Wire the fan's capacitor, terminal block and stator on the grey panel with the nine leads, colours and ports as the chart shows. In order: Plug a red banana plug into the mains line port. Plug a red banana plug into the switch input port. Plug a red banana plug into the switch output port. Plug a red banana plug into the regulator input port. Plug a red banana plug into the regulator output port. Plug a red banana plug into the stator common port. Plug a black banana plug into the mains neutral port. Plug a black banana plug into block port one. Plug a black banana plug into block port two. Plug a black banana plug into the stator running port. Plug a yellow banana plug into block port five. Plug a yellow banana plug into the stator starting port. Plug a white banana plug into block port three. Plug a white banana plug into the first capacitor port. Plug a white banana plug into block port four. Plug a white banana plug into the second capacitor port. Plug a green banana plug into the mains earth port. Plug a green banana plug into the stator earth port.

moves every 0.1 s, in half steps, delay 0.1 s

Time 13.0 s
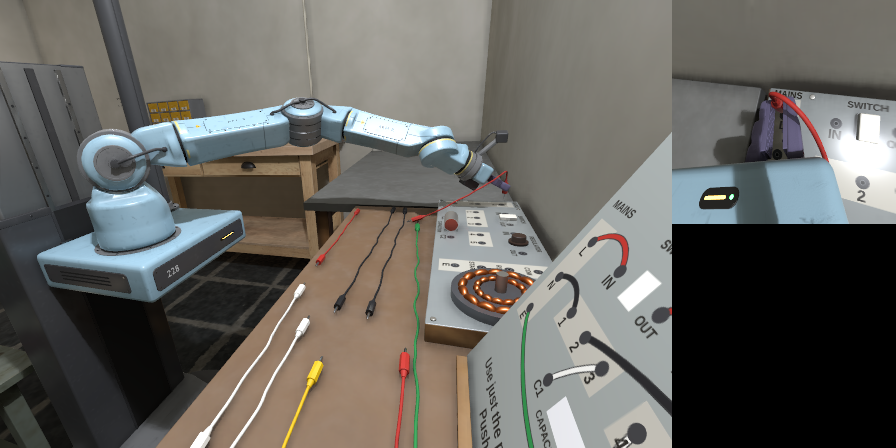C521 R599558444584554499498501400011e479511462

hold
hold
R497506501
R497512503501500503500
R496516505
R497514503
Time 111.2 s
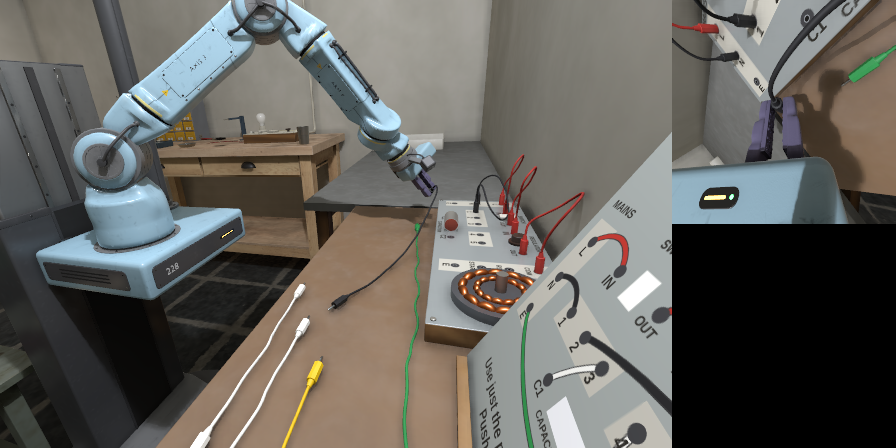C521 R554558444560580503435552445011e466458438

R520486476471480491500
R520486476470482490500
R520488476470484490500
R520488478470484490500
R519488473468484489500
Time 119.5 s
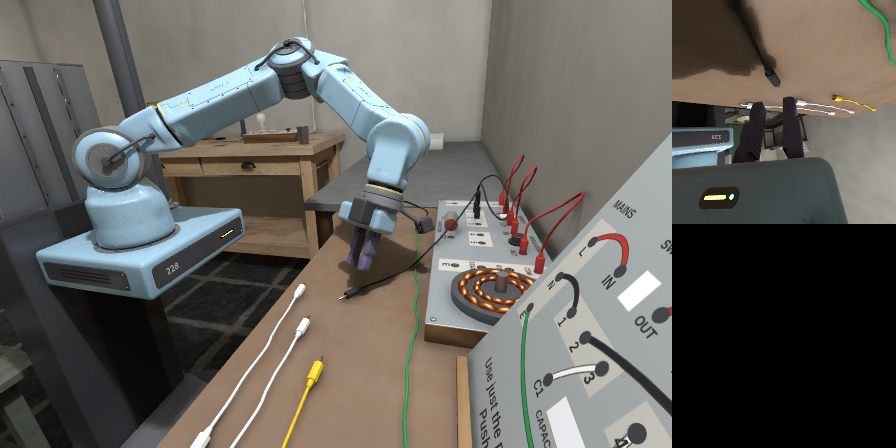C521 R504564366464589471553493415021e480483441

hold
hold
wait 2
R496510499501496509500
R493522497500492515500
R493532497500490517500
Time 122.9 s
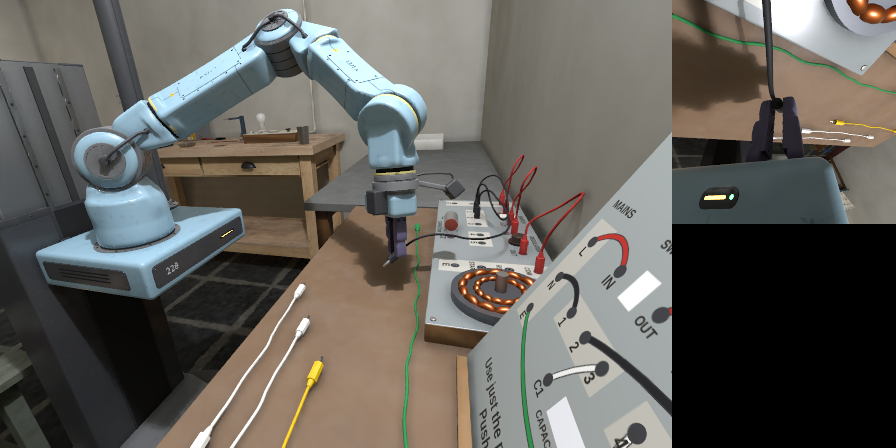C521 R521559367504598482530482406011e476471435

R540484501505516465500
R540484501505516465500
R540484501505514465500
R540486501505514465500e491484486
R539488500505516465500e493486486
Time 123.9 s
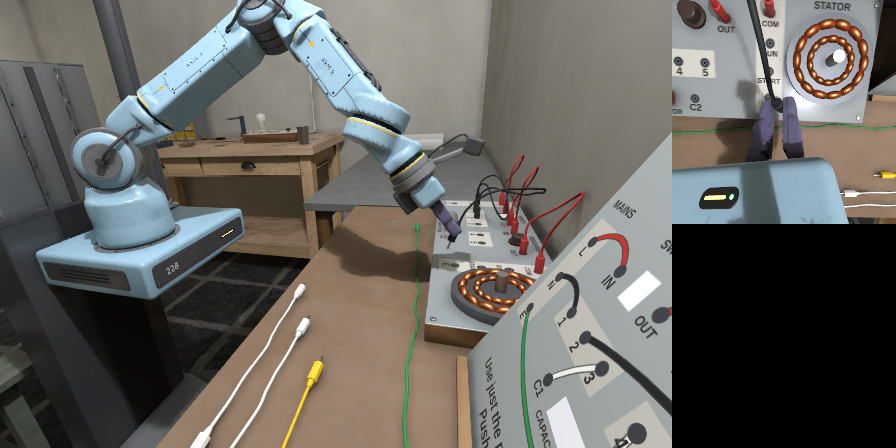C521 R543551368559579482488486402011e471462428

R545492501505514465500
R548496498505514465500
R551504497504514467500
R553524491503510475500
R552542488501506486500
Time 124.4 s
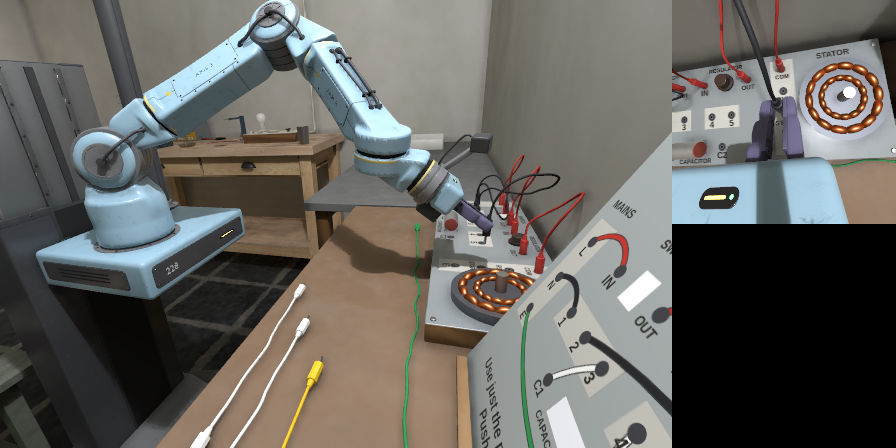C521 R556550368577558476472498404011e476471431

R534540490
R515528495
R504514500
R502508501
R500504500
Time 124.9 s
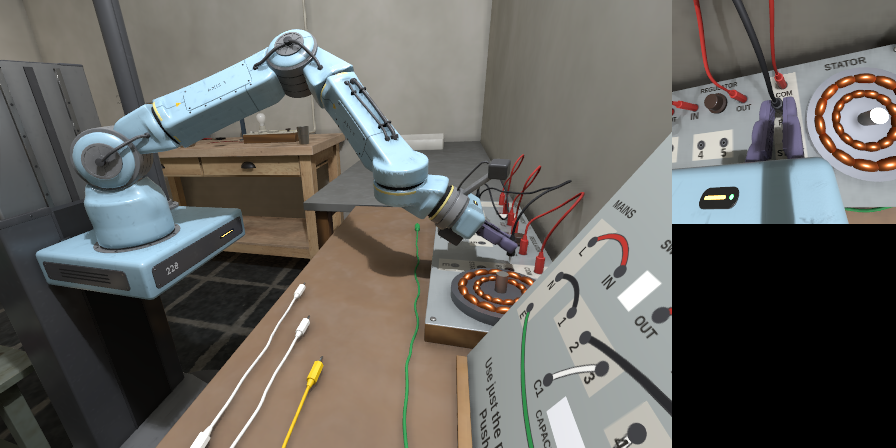C521 R564558366580554474469501405011e482482430

hold
R500502500
hold
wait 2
R500506500
R501512498
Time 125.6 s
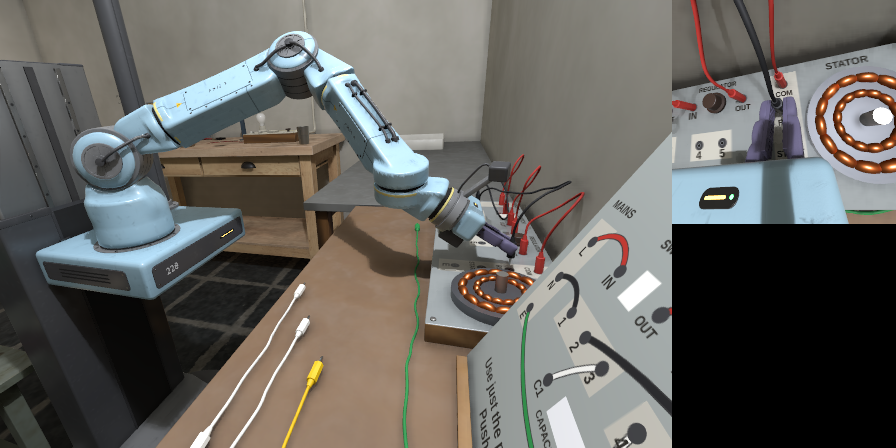C521 R564559366580554474469501405011e482483430

R501514498
R500512500
R500512500
R500514500
hold
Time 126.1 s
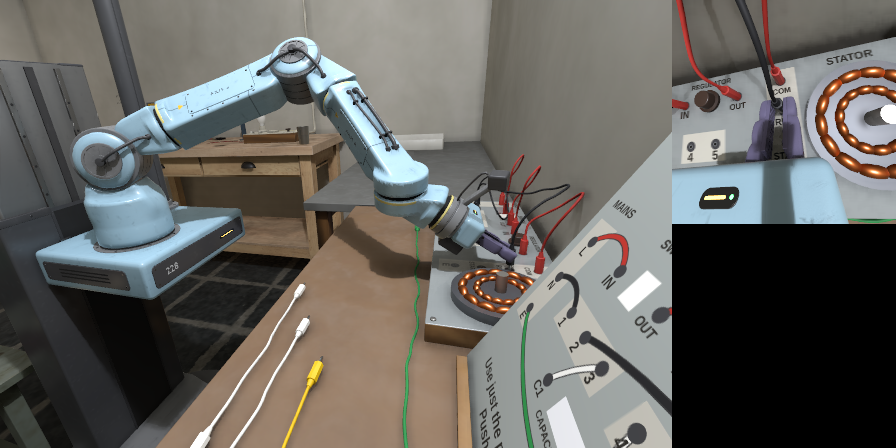C521 R564562365581553474469501405011e483486430

hold
hold
R500512500
R500520500
R502526501
R502528501
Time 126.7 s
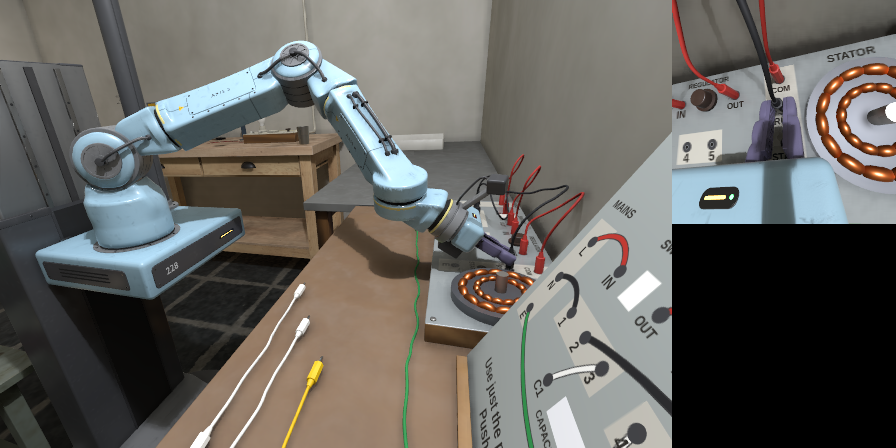C521 R564564366581553474469501405011e483487430

R502522501
hold
hold
hold
R500512500
R500504500
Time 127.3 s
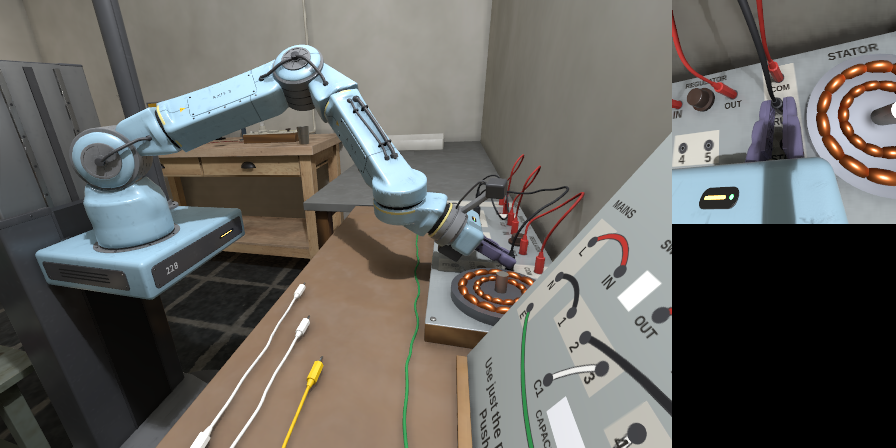C521 R564565365581552474469501405011e484489431

R500500500
R500498500
hold
hold
R499498502500500500510
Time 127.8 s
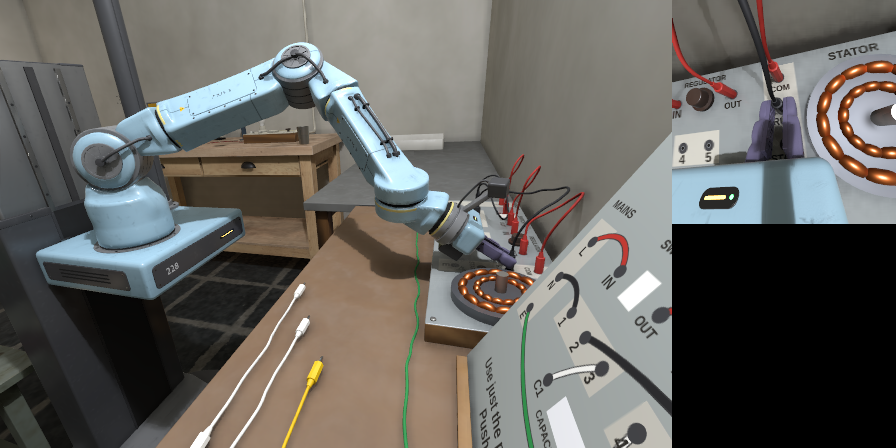C521 R564565365580554474469500405011e483488430

hold
hold
hold
R490492503502500501500
R472480506
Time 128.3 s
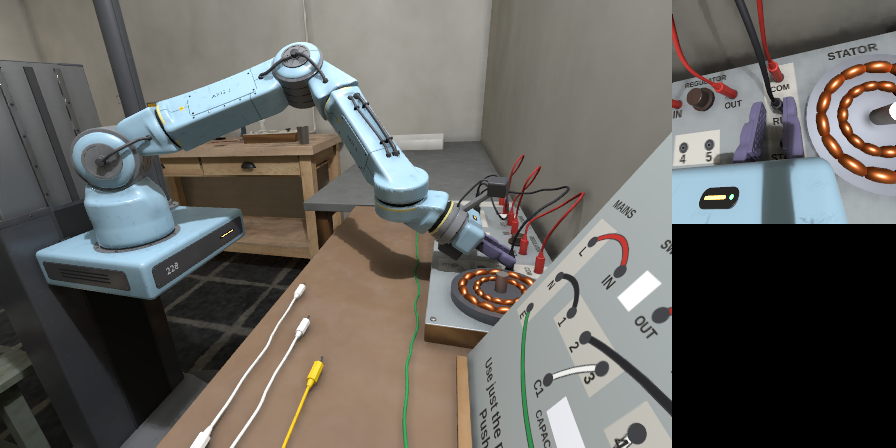C521 R564565365580554474469500405021e483487430

R459468512509504504500
R455466515520508508500
R456464513529510509500
R456464513531512508500
R455468510533514509500
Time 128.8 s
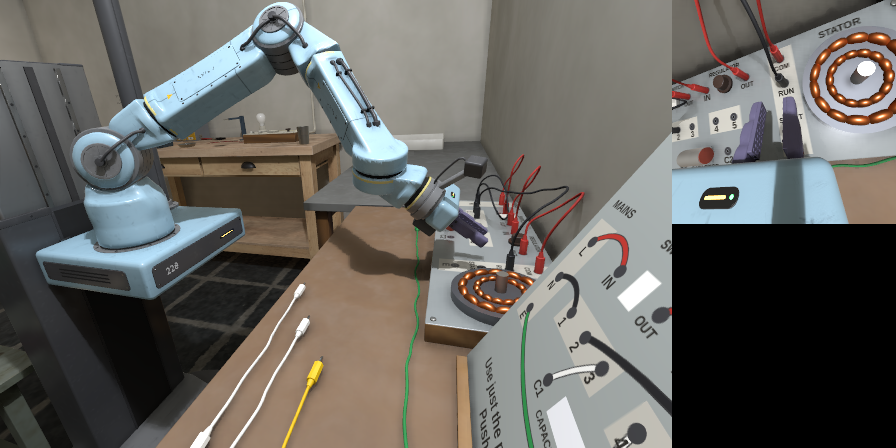C521 R553555369576562479463514408021e477471428

R454474501534514511500
R454484490534514511500
R454492480533516509500
R454500471533516509500
R450504463533518509500e473478433
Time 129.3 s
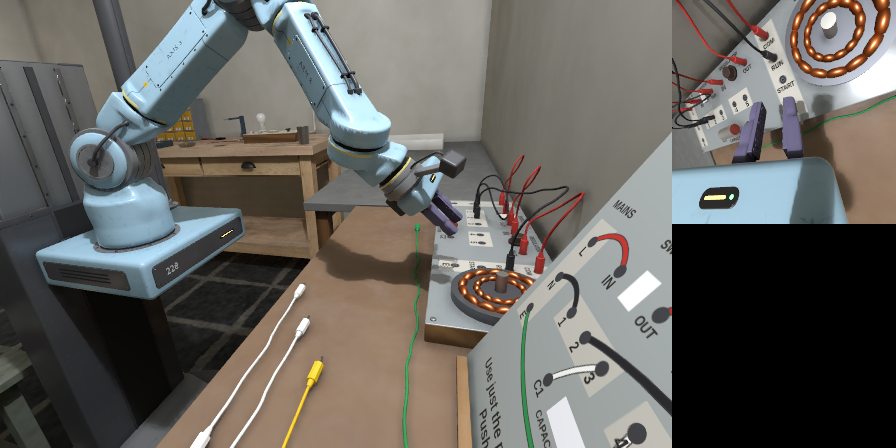C521 R540551367568573490449537423021e466454413

R452508459530518510500e478488442
R453512460530520510500e480492442
R454510458530520510500e482494448
R452508459530520512500
R452508459529520514500
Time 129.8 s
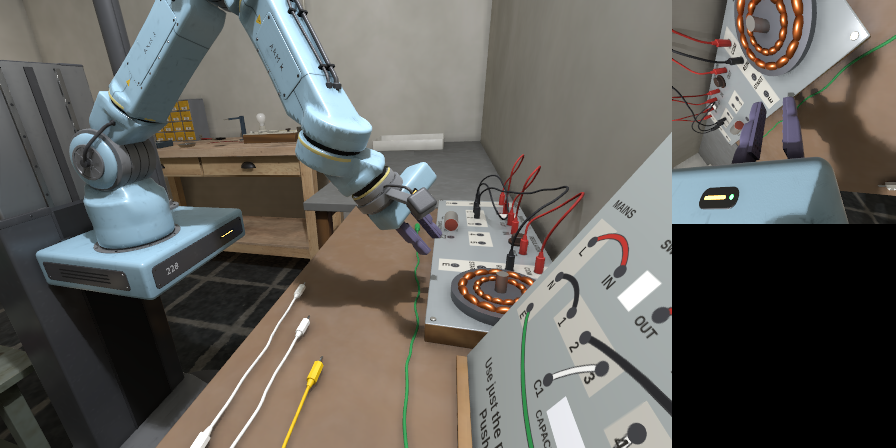C521 R527553356559580501432551447021e460450396

R453510460529522514500
R453510460526522515500
R453508462526522515500
R453508462526522517500
R455508463525520519500
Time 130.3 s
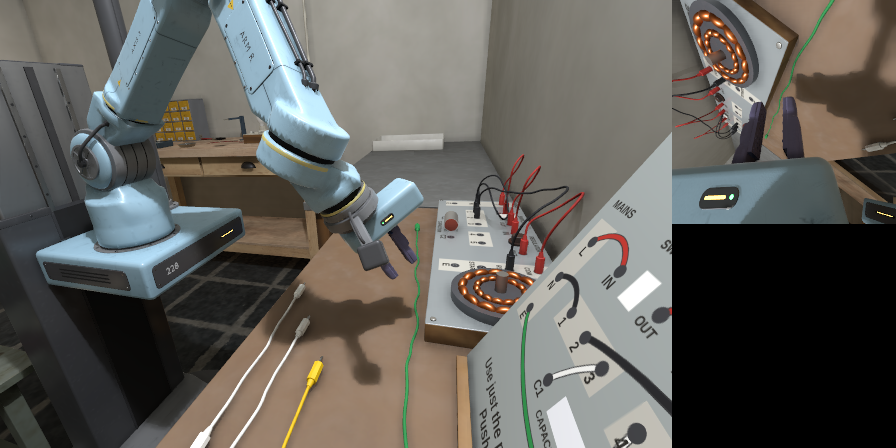C521 R514555345549586512417550477021e457451386

R456508463525520519500
R455510463527520519500
R455508463527518519500
R455508463526518521500
R456508465524518520500
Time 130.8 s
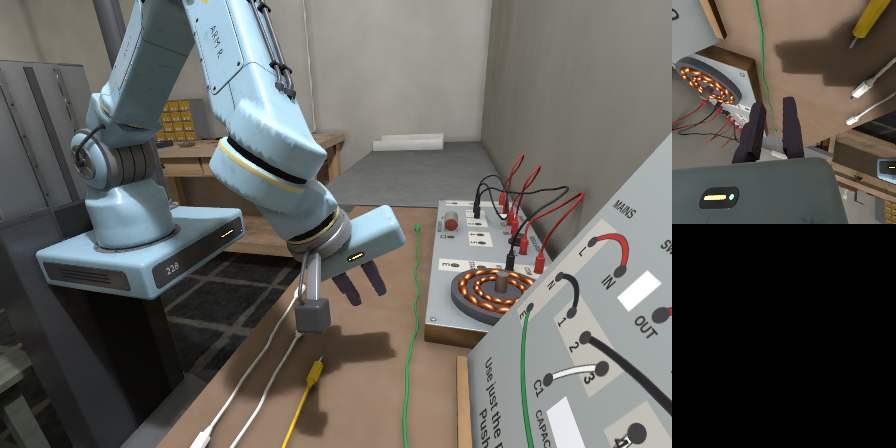C521 R501557335536590526407536504021e456455377

R458512466524518520500
R458516466526516521500
R461520469528514522500
R464520473524514520500
R467520476523512518500
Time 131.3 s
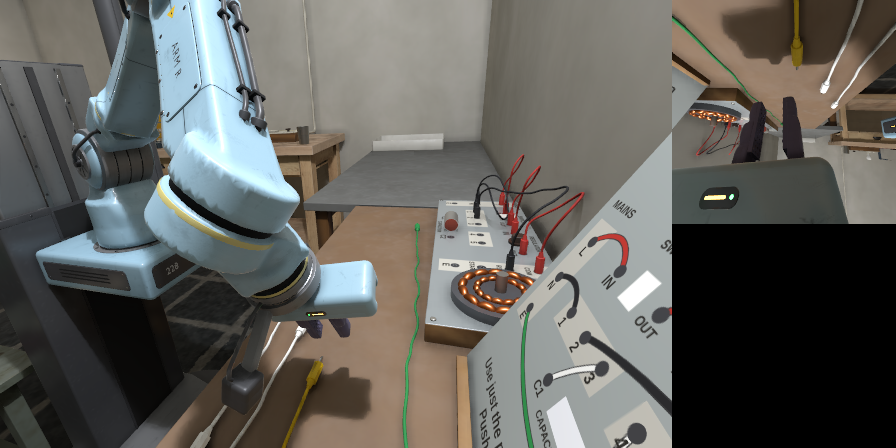C521 R490561326523587543404513524021e455464364

R475516481518510514500
R485512488512506509500
R495506496505502504500
R497504497
R498502499502500501500
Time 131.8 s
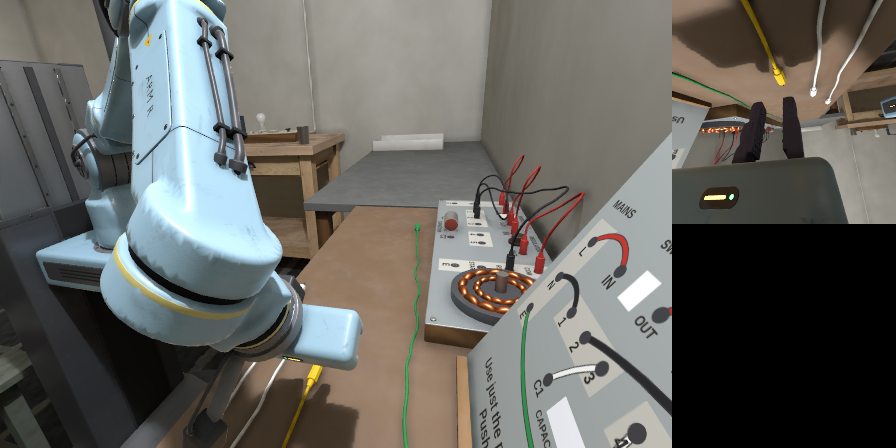C521 R485565322518584552405501531021e453471356

R500500500
hold
hold
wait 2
R500512511
R503526520502502501500
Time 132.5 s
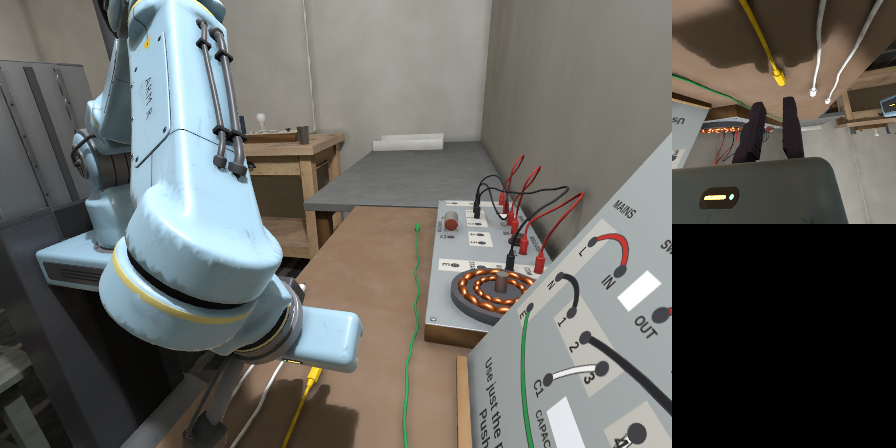C521 R485565322517583552405500531021e453472356

R503532519
R502534512
R502532505
R504528501
R501516498
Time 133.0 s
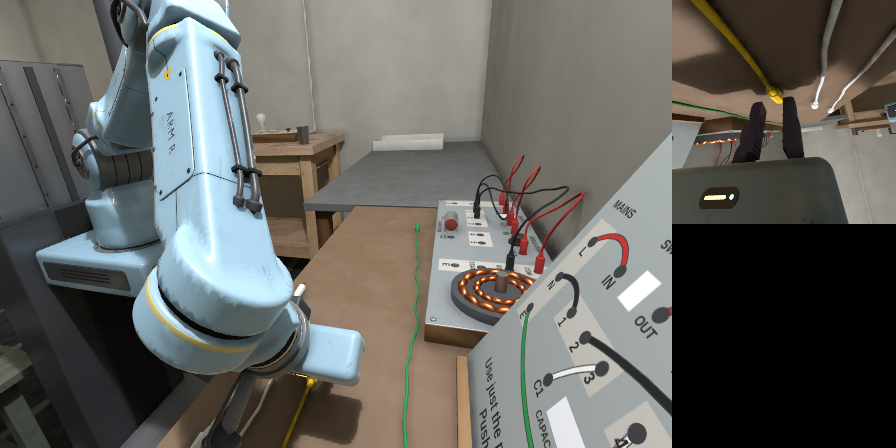C521 R486573326517583553405500532021e456475356

hold
R500500500
R500500500500500500479
hold
R500502500
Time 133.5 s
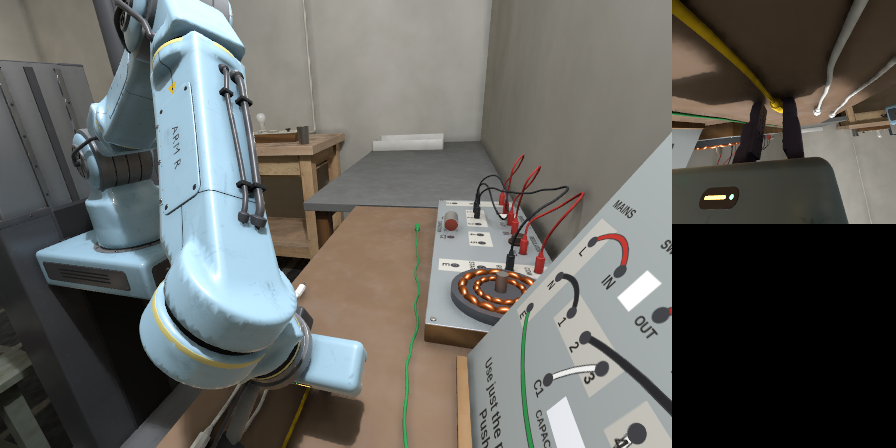C521 R486575326517583553405500532018e457477356

hold
hold
hold
hold
hold
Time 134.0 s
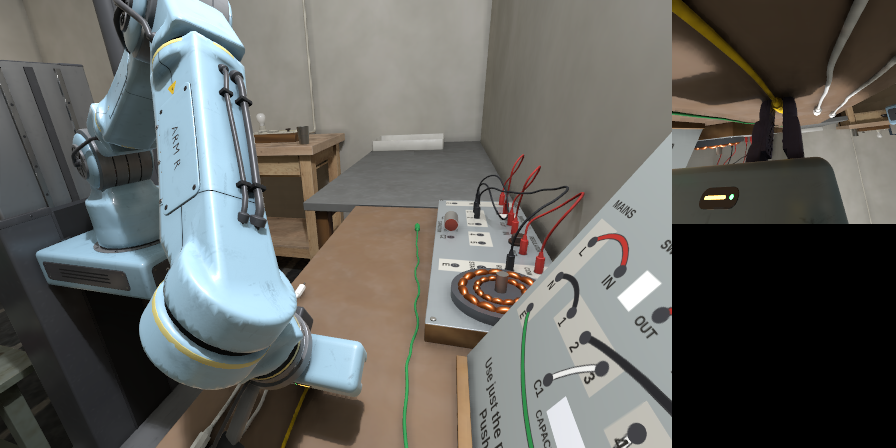C521 R486575326517583553405500532011e457477356

R501476503498498499500
R503454510497498497500
R509446532488494491500
R515454553481488484500
R519460566476484480500
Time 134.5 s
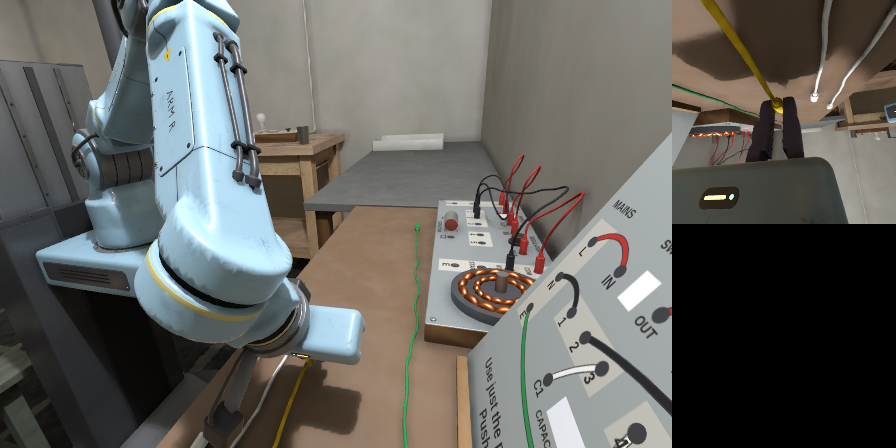C521 R487567329519585550405504530011e456469361

R518462568475484477500
R519466566477484478500
R519466566478484479500
R522464569477482478500
R519464570477482478500
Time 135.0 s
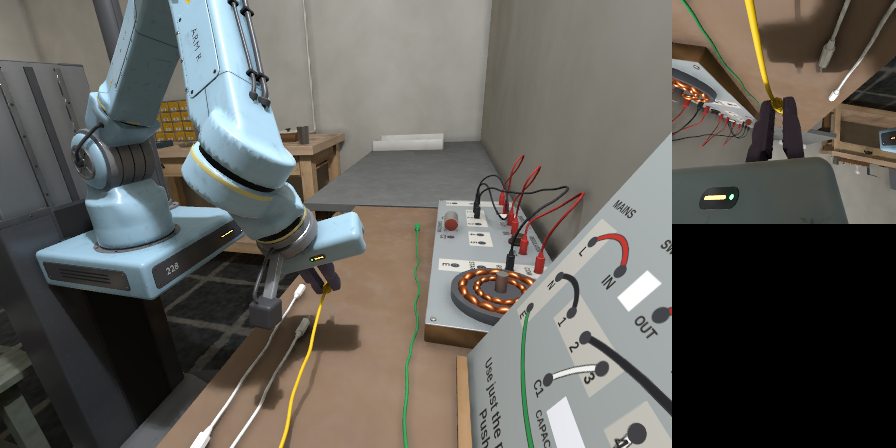C521 R492557347531589534405529512011e453451380

R520464568476482480500
R519464570476480480500
R521464573478478480500
R519462570478480480500
R521462571478480480500
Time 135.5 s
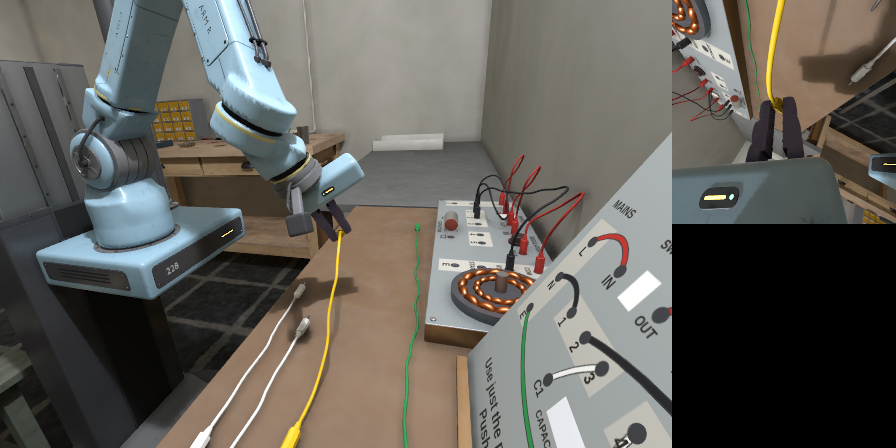C521 R497547366544587521413548486011e444437395

R521462573477478482500e467470551
R522462573477478482500e466472553
R523462572476478484500
R526468564474478483500
R530474559474478485500
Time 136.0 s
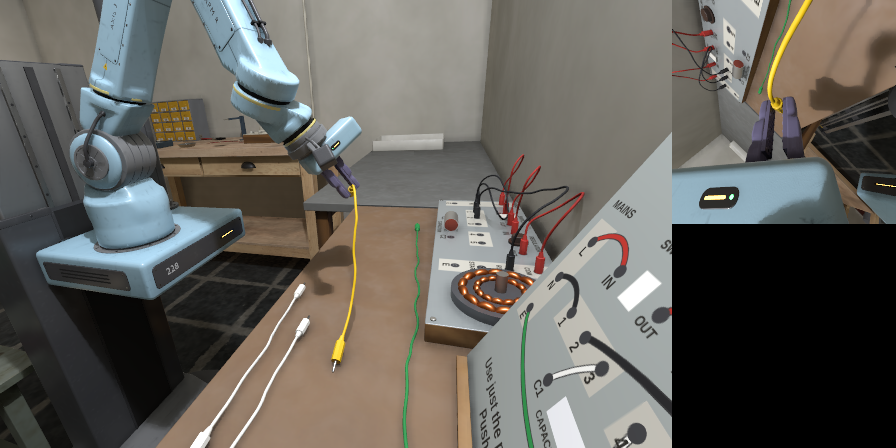C521 R503536386556582512428555458011e435429409

R534482550475478488500
R539486542473478487500
R545492533473478487500
R552500527473480487500
R556508516473480487500
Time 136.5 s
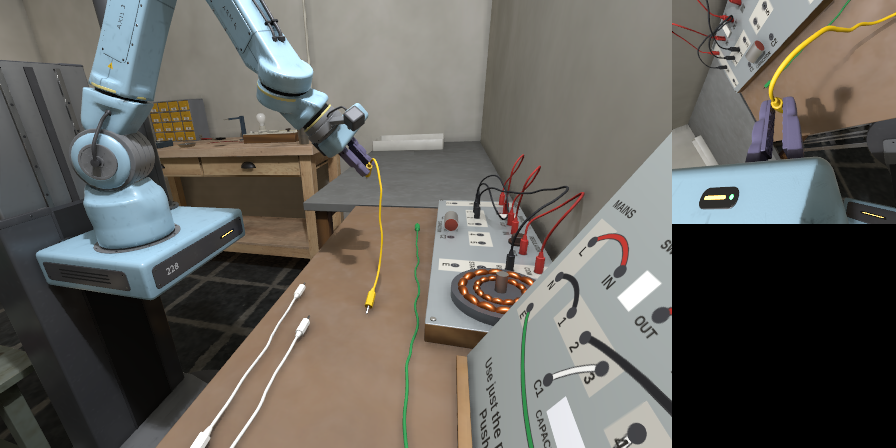C521 R513532399564576505447549431011e434428419

R560512507470480488500
R564520497470482488500
R570526491470484488500
R576532483468484487500
R577534479468484487500
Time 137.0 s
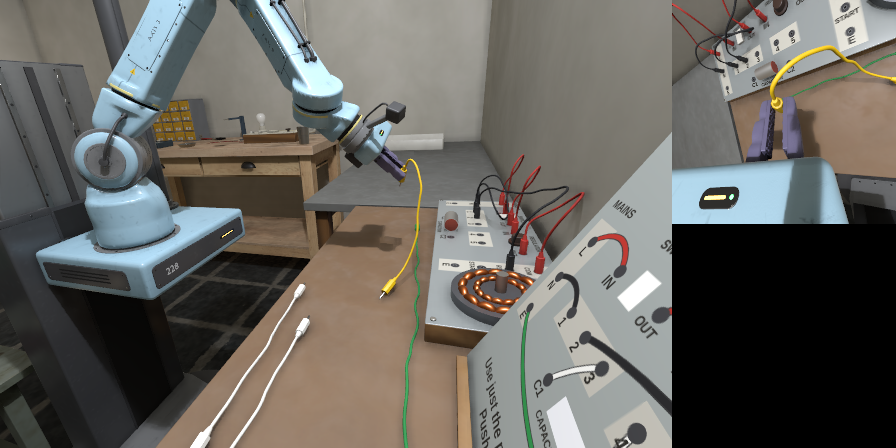C521 R530536400572569497466532412011e449439431

R578536477468486487500
R578538477468486487500
R580542478469486486500
R577544479475490488500
R567548484484494491500
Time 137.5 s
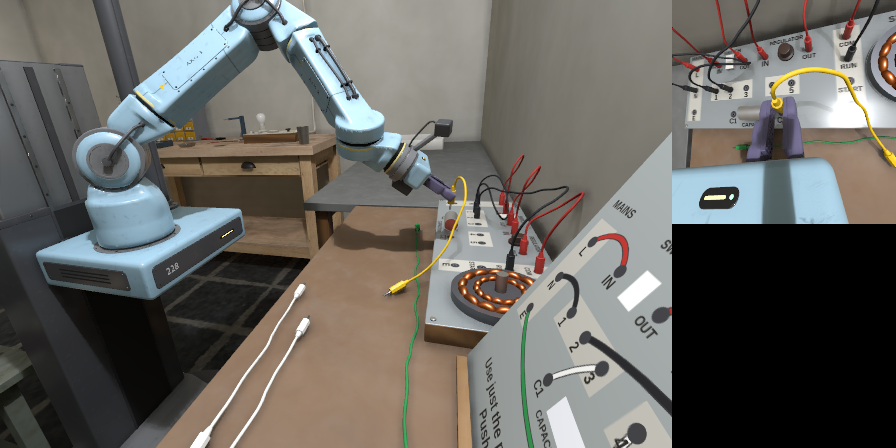C521 R552547395581558489482507402011e468461442

R553552487
R532544491
R512528496500500500500
R503512499
R501508498
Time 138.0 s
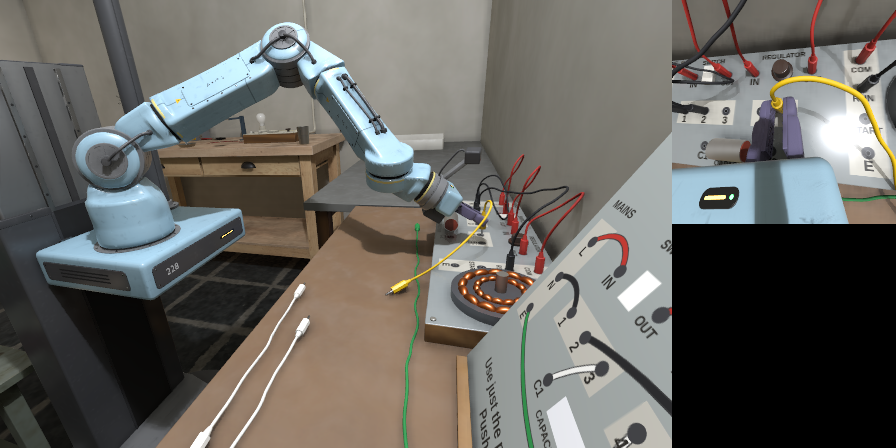C521 R564558392584553487485500401011e477477442

hold
hold
hold
hold
hold
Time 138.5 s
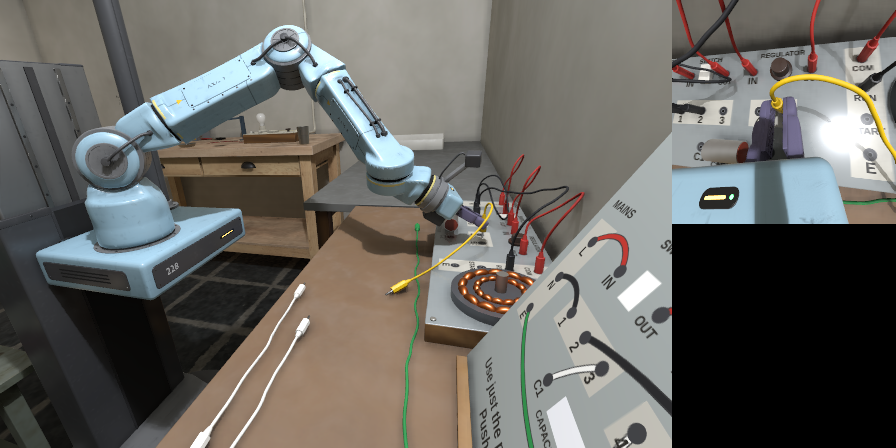C521 R564559392583554487485500401011e477478442

hold
hold
R500508500497500501500
R501514498
R500514500497500501500
R500512500
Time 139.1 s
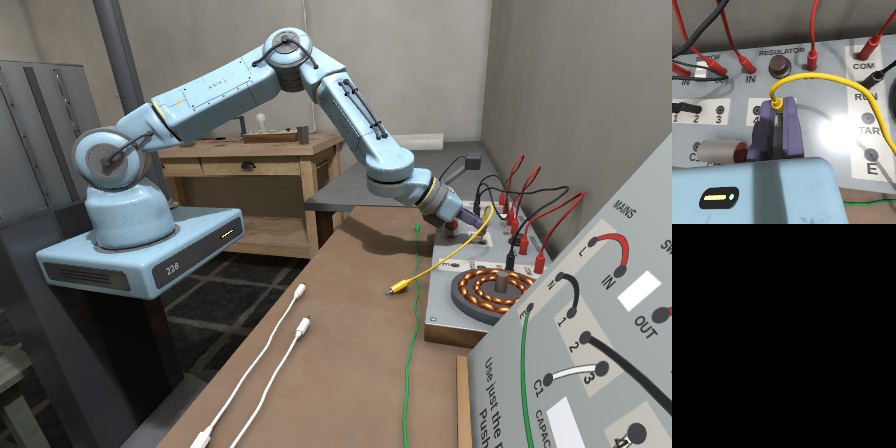C521 R564561392583554487485499401011e478479442

R500514500
R500514500
R500512500
hold
hold
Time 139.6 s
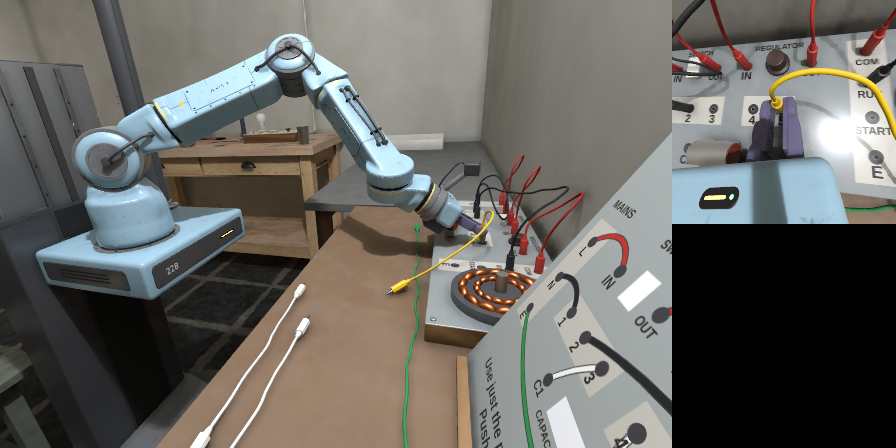C521 R564563392583554486485498401011e479482443

hold
R500512500
R500518500
R500524500
R502528501
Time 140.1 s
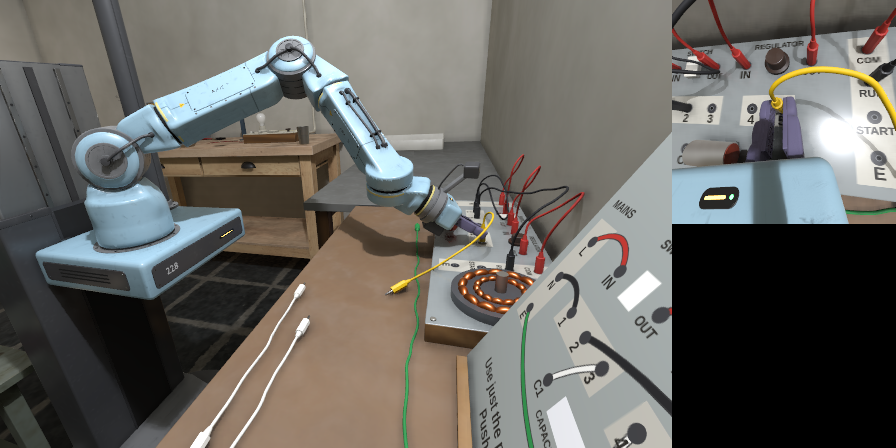C521 R564564392584553486485499401011e479483443

R502526501
hold
R500520500
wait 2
R500512500
R500506500
R500502500
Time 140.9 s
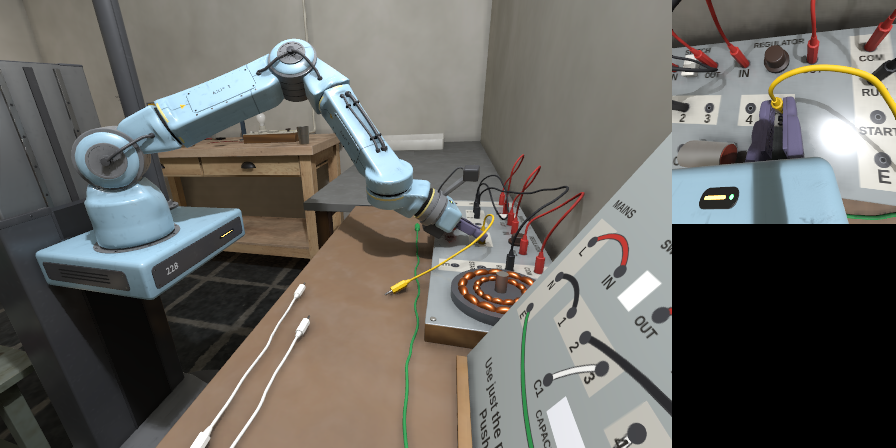C521 R564565392584553486485499401011e479484443

R500498500
hold
hold
R500498500500500500510
hold
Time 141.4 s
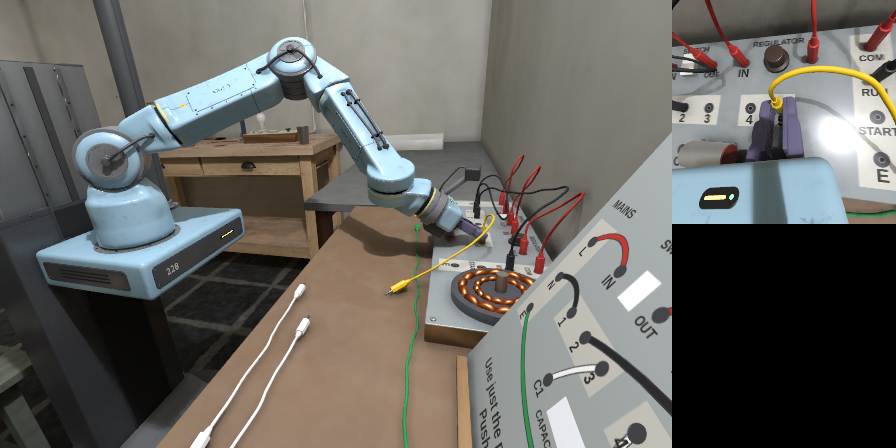C521 R564565392583554486485498401011e479483443

hold
hold
R488494502
R471482503500498500500
R459468505503492503500
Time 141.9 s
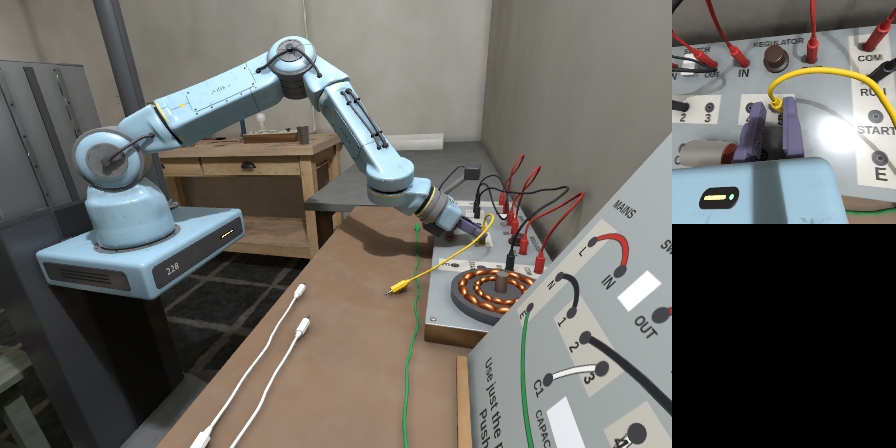C521 R563564392583554486485498401021e479482443

R455462510504482510500
R454464512507476516500
R452464513508472518500
R452468507511472522500e472438450
R454478497509476525500e477452450
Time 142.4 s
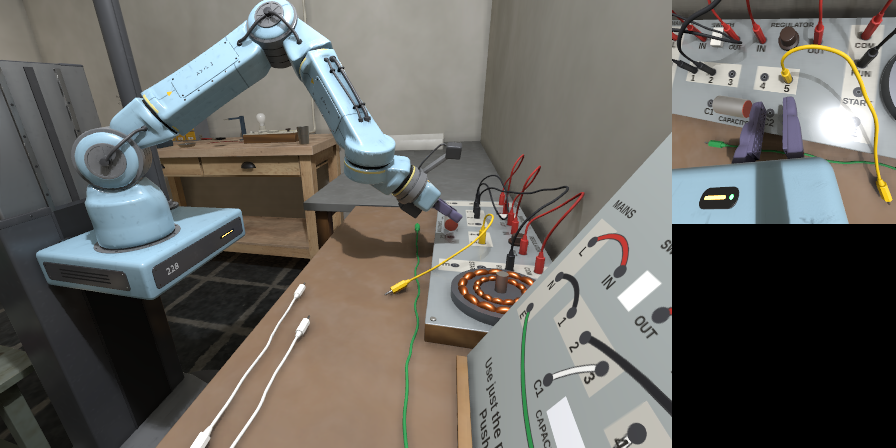C521 R551555395578562502501502400021e472465436

R455490484508478529500e483464450
R455500472505482532500
R460508460501486535500
R463514457499488534500
R466516456495490535500
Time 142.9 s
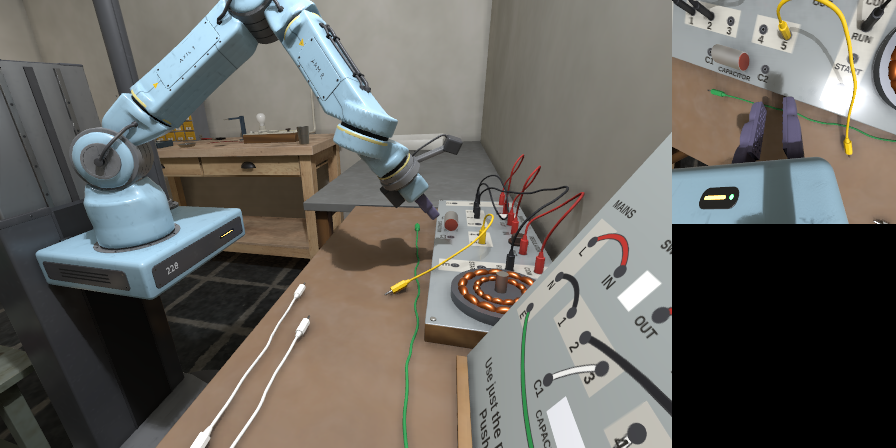C521 R539552389557580519518511402021e468457425

R468518457492492536500
R470518462490492535500
R472516463489494534500
R471518465487494533500
R473518466485492533500
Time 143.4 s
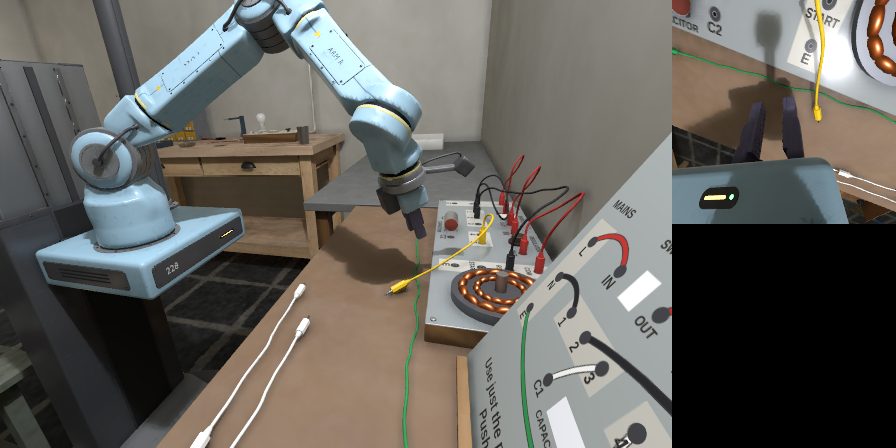C521 R530557378526595516522510403021e472463422

R476518469486492531500
R476518469486494531500
R479518472484494528500
R481516477486492525500
R487512484490494520500
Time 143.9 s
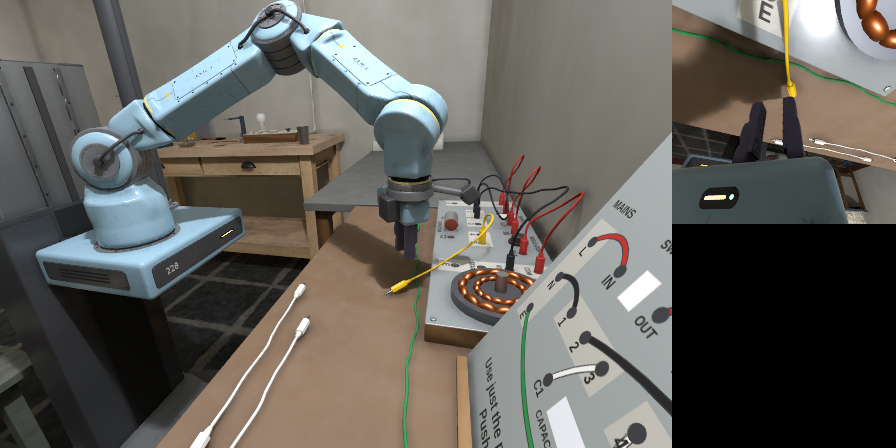C521 R523562369497600503527504404021e478473423

R492508488493498512500
R496504494496498505500
R498502499499498502500
R498500499499500502500
hold
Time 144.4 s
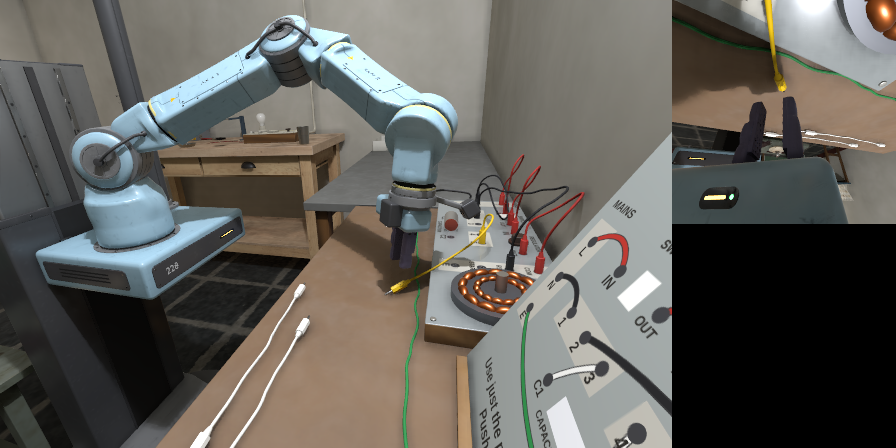C521 R521564367486599497530501405021e480477424

R500500500
hold
hold
hold
R499516497499502504500
R500530496499504508500
